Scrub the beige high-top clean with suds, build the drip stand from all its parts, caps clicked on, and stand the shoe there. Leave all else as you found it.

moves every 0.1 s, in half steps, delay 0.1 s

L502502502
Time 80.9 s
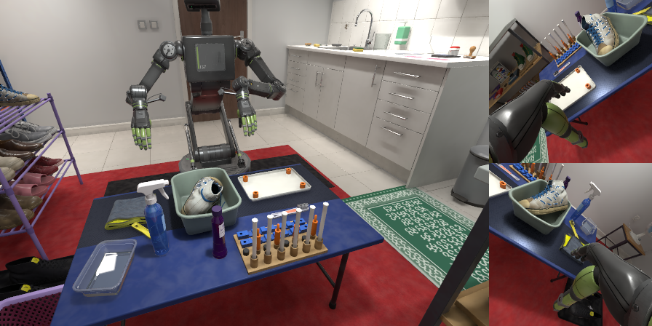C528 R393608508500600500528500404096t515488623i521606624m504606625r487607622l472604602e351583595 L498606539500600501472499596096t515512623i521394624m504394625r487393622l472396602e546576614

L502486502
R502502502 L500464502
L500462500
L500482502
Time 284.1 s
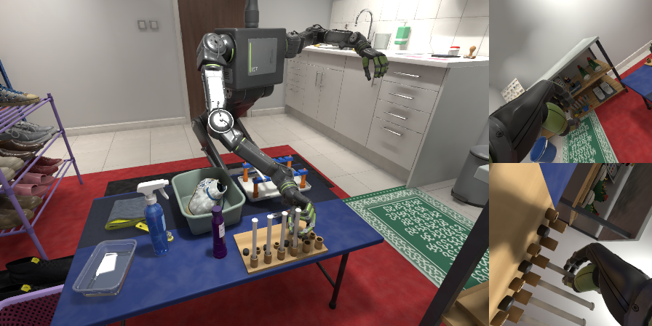C528 R538631390460526412591500459009t515535625i524560625m506559626r490540566l479539559e477574468 L646545546510593463476538589030t515476624i521431626m504430625r487429621l473428610e599507652

Ri499497499
Rt500507498r500500497l501501497
Rm499495498r500500497
Rl500500498
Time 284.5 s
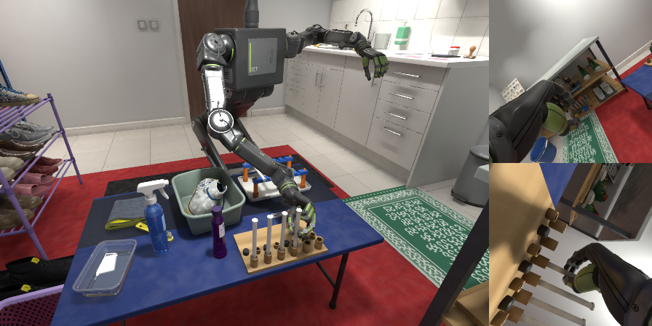C528 R538631390460526412591500459007t515536624i523560625m506559626r491540562l479540555e477574468 L646545546510593463476538589030t515476624i521431626m504430625r487429621l473428610e599507652

R500498502r500500497l500500498
R500490502
R500478502
R500470502r499501498l500501499
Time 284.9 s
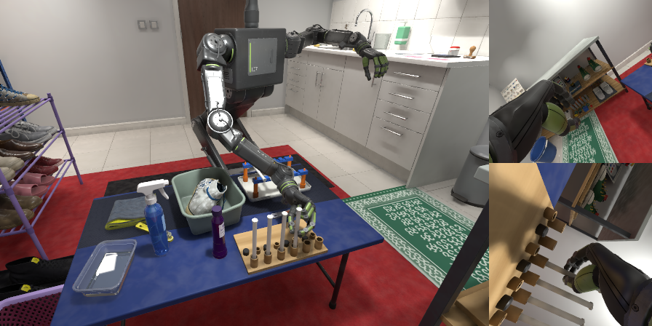C528 R538629390460526412591500459007t515536624i523560625m506559626r491540560l479540553e475574467 L646545546510593463476538589030t515476624i521431626m504430625r487429621l473428610e599507652

R500464502
R500458502
R500456502
R499454512504500502500r500502499l500501499e475480479
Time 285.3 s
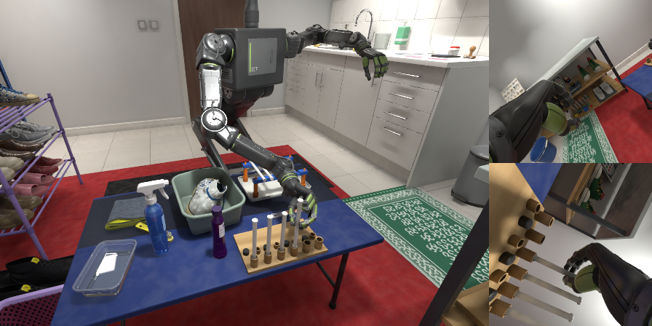C528 R538622390460526412591500459007t515536624i523560625m506558626r490541558l479541553e472572465 L646545546510593463476538589030t515476624i521431626m504430625r487429621l473428610e599507652

R497454528512498503500
R495456558524498505500
R492462586538496508500
R491474603547496510500
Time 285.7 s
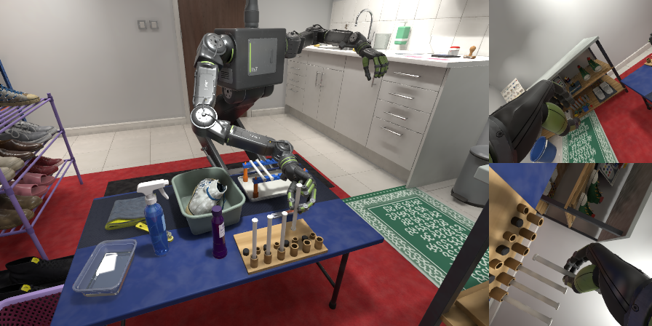C528 R537612402461540417592511462007t515536624i523560625m506558626r490542557l478542552e461568461 L646545546510593463476538589030t515476624i521431626m504430625r487429621l473428610e599507652

R489486609549496512500e475482489
R492494613549496512500
R491496611551496512500
R491498611551496512500
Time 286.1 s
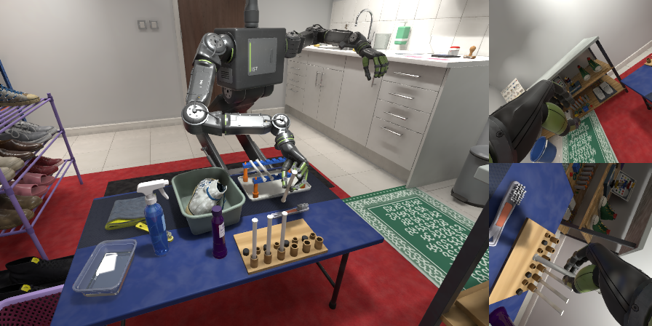C528 R535610423460561432592528472007t515536624i523560625m506558626r490542557l478542552e457566460 L646545546510593463476538589030t515476624i521431626m504430625r487429621l473428610e599507652

R492498613551496512500
R492498613553496509500
R491500611553496511500
R491500611551498512500
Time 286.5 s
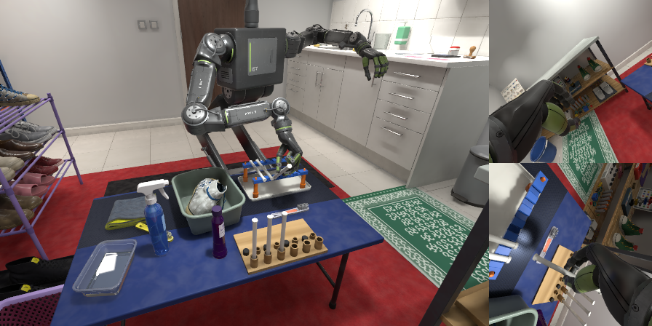C528 R532610451456581460589545492007t515536624i523560625m506558626r490542557l478542552e458567461 L646545546510593463476538589030t515476624i521431626m504430625r487429621l473428610e599507652

R493502610551498512500e516510507
R493508608551496512500
R495516604549496512500
R495536592545498510500
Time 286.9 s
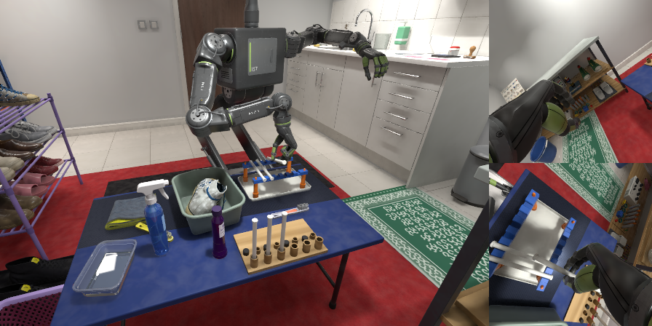C528 R530611472451586486586551510007t515536624i523560625m506558626r490542557l478542552e461569462 L646545546510593463476538589030t515476624i521431626m504430625r487429621l473428610e599507652

R496554576536498508500
R495556560526500507500
R496546546520500503500
R497538526512500501500
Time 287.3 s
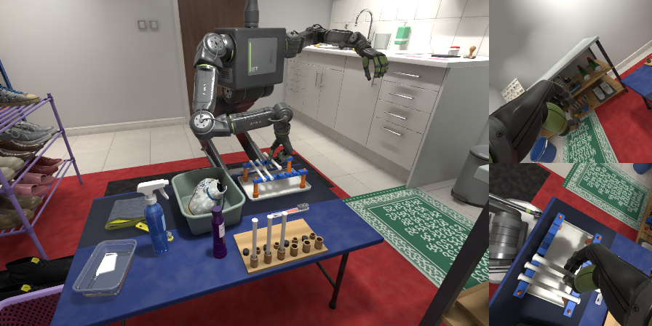C528 R529622489446584508582551525007t515536624i523560625m506558626r490542557l478542552e462576470 L646545546510593463476538589030t515476624i521431626m504430625r487429621l473428610e599507652

R500532510
R500520504
R500508502500500500500
hold
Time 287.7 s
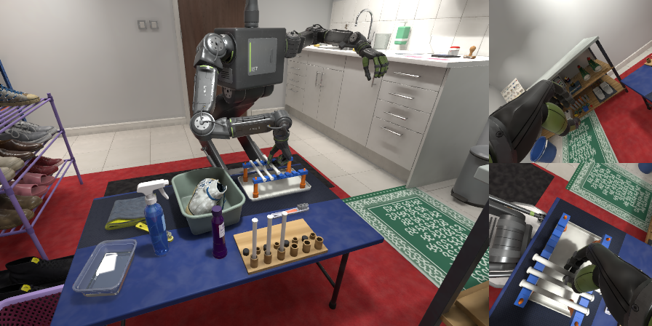C528 R529626490445583510582551526007t515536624i523560625m506558626r490542557l478542552e461577471 L646545546510593463476538589030t515476624i521431626m504430625r487429621l473428610e599507652

hold
hold
R502506504502496500500
R502510504504494502500
R502512504504494502500
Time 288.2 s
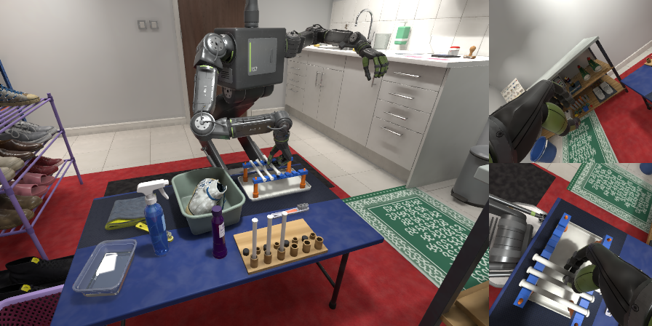C528 R529627490445583510581551528007t515536624i523560625m506558626r490542557l478542552e462578471 L646545546510593463476538589030t515476624i521431626m504430625r487429621l473428610e599507652

R500512504t500506498i500496499m500495497
R500512504
R500514502
R500514502
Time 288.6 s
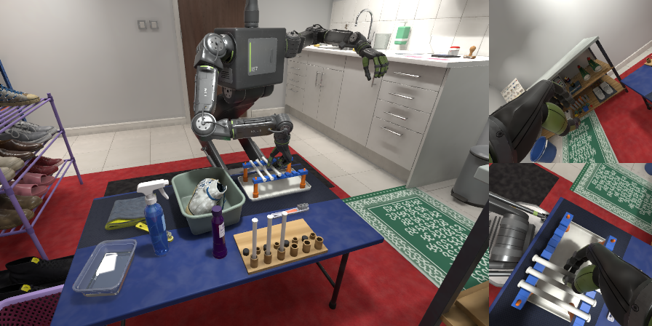C528 R529630491444583510581551531007t515536624i524559625m506558625r490542557l478542552e462578472 L646545546510593463476538589030t515476624i521431626m504430625r487429621l473428610e599507652

R500512502
R500512502
R500510502
hold
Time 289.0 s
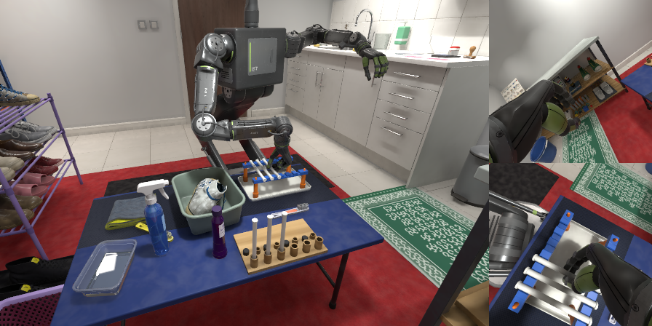C528 R529632491444583510581551531007t515535624i524558625m506557625r490542557l478542552e462579472 L646545546510593463476538589030t515476624i521431626m504430625r487429621l473428610e599507652

Ri500498499m500497499
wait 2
Rt500504499i500499500m500499499
Rt500501500i499500500m500499500
Rt500498500i500502500m500502500
Rt500496500i500504500m500504500
Rt500496500i500505500m500505500
